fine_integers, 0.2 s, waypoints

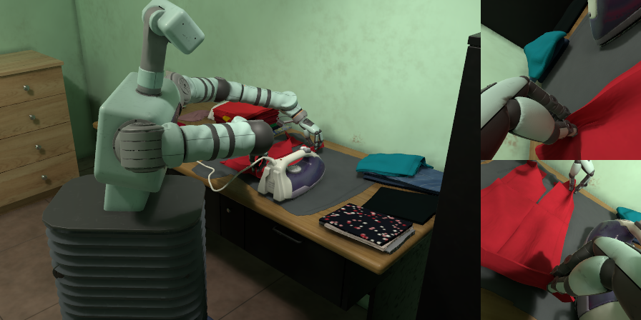R 352 285 53, -16 14 -98, 86 50 -7, 0, tips 12 36 105, 19 44 106, 4 40 105. L 588 516 36, 21 0 -98, -79 59 -17, 0, tips 13 -31 105, 18 -44 106, 4 -42 105. Camera 331 -1213 788, -2 91 -42, 100 2 -1
35191,28500,5321,-14741,-25293,-651,0,1223,3611,10515,1859,4448,10622,385,4024,10456,58809,51594,3562,-13267,26297,-1417,0,1335,-3074,10520,1836,-4419,10614,378,-4178,10531

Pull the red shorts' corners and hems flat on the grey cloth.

35210,28507,5317,-14760,-25289,-647,0,1957,7982,7412,1364,1209,8607,439,2824,9621,59234,51119,4088,-13263,25205,-3139,0,2032,-7528,7476,1365,-1186,8576,474,-2789,9665
